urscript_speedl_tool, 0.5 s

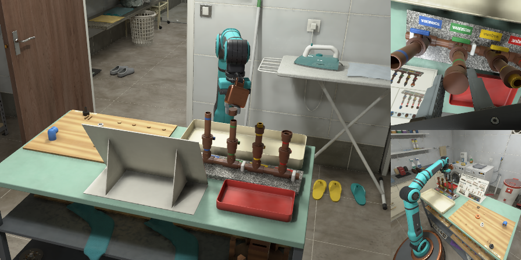R 149 682 1495, 0 100 0, 100 0 10, 32. Base. Camera 1811, 1 46 89, 100 -2 0

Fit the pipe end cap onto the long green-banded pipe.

speedl(in_tool([0.001, 0.001, 0.002, 0.00, 0.00, 0.00]), a=5)
rq_move(203)
set_base([0.000, 0.000, 0.000])
